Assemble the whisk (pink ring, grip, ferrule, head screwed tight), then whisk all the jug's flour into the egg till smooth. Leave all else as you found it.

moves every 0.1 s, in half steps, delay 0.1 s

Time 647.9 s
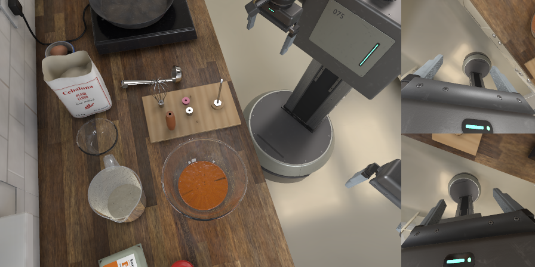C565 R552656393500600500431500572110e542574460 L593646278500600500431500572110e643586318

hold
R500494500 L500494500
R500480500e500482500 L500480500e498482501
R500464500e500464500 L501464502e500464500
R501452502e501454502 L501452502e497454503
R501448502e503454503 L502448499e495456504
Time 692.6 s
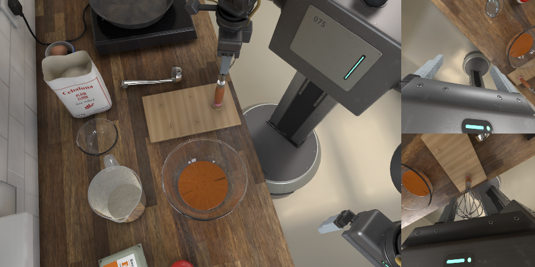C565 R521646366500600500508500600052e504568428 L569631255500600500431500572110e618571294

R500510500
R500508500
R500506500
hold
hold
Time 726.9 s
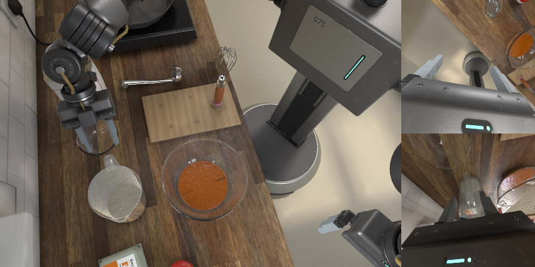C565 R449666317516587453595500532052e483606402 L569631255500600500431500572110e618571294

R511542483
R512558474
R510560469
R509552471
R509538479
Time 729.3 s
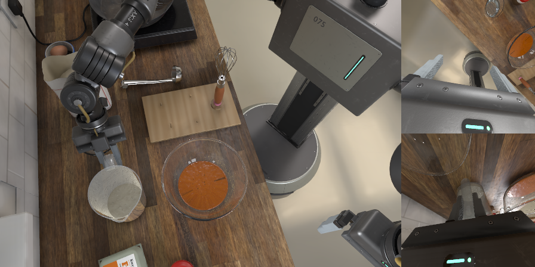C565 R452681309516587453595500532022e482614396 L569631255500600500431500572110e618571294

R505430502
R513414501
R524404502
R543406506
R557414509
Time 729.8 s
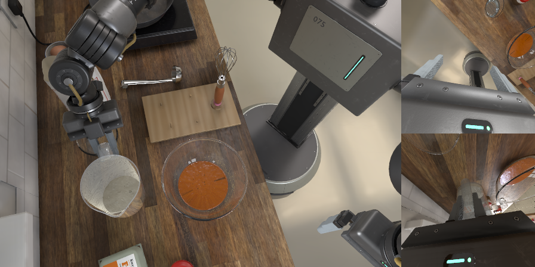C565 R454661309516587453595500532022e487604396 L568631255500600500431500572110e618571294

R572426510
R583438510
R590450512
R595458514
R599466514
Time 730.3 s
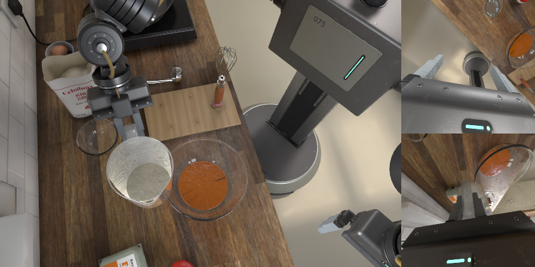C565 R474643312516587453595500532022e491590405 L569631255500600500431500572110e618571294

R600472516499500498500
R599478519504506492500
R597484520510516486500
R588488519515526477500
R584494518521536471500
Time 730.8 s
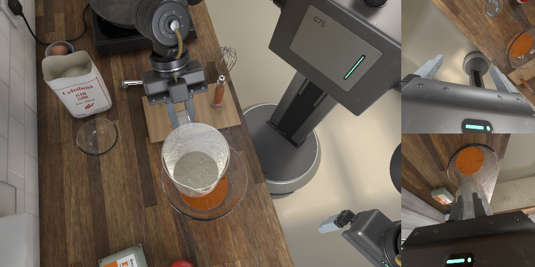C565 R500637316517588455596495526022e493583412 L569631255500600500431500572110e618571294

R579496518524540468500
R578496516524540468500
R579496518524540468500
R579496518524540468500
R580496515524540468500
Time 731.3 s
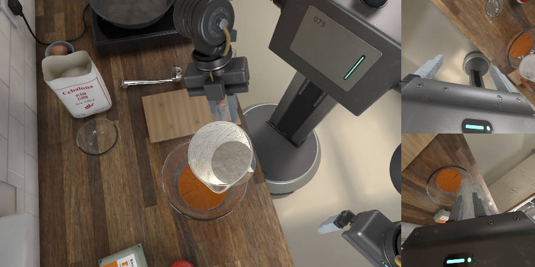C565 R521635321527590466593467487022e495583408 L569631255500600500431500572110e618571294

R580496515523540470500
R580496513523540470500
R573494511522536466500
R539494507520524461500
R500494500514508457500
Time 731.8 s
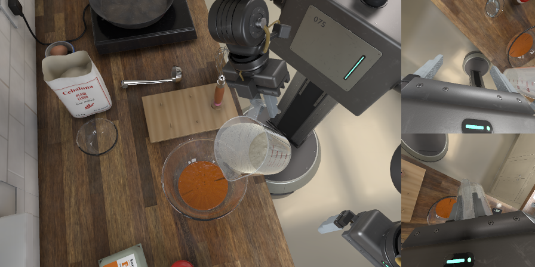C565 R543635325542587474569451447022e492589402 L569631255500600500431500572110e618571294

R476498494510500453500
R469504492510500453500
R469508492510500453500
R469510492509500456500
R465514492511500455500
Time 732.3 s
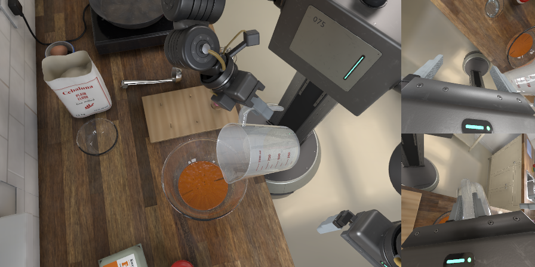C565 R539635324574565482543434438022e482606401 L568631255500600500431500572110e618571294

R463512492510502458500
R475508495505502473500
hold
hold
hold
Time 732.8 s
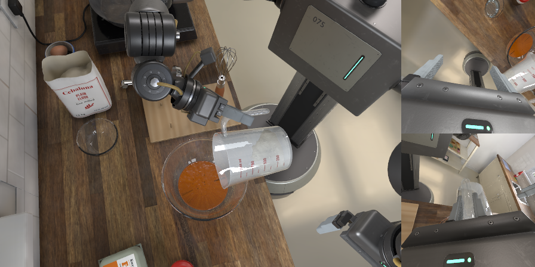C565 R531638322589543485523429433022e478620400 L568631255500600500431500572110e618571294

hold
hold
hold
hold
hold
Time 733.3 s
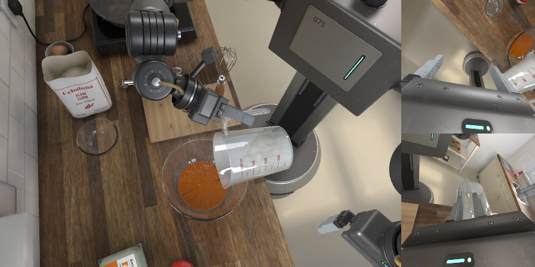C565 R532638322589543485523429433022e478620400 L569631255500600500431500572110e618571294

hold
hold
hold
R489500498503500486500
R476500494505500475500
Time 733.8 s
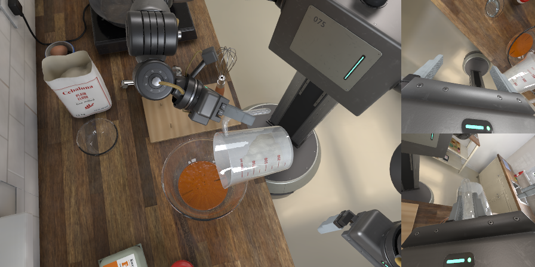C565 R532638322589543485523429433022e478620400 L569631255500600500431500572110e618571294

R469498492506500470500
R469494492506500470500
R469492492507500472500
R472490493507500472500
R475484495505500475500
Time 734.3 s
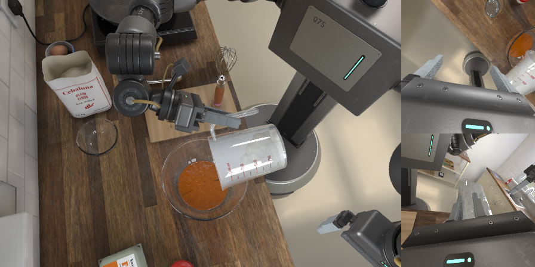C565 R524637320597521487505430429022e477628398 L568631255500600500431500572110e618571294

R477480496504500477500
R479476495504500477500
R482476496504500477500
R483478495505500479500
R481478494505500479500
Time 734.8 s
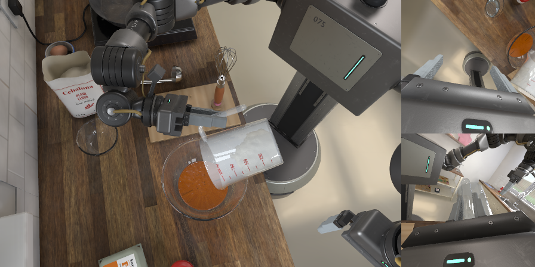C565 R519632319599502488492434425022e478633395 L569631255500600500431500572110e618571294

R481478494505500479500
R480478497503500480500
R482480496503500480500
R481480494504500477500
R481482494504500477500
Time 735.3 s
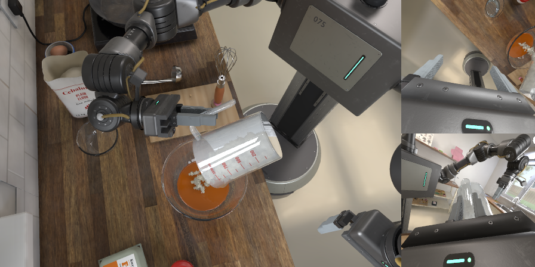C565 R513626317598482487479441422022e479637392 L569631255500600500431500572110e618571294

R482484496505500479500
R482484496505500479500
R482484496505500479500
R482486496505500479500
R483486495503500480500
